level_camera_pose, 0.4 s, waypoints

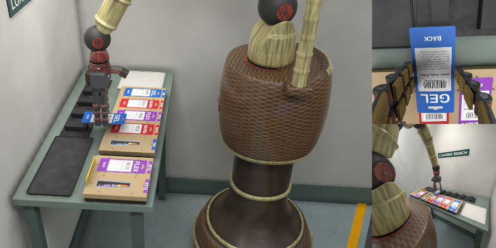R -259 791 1264, 0 100 0, 4 0 100, 65. Camera 871, 2 54 84, 100 -3 0
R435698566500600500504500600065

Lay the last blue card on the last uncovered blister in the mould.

R452698549500600501504499600064
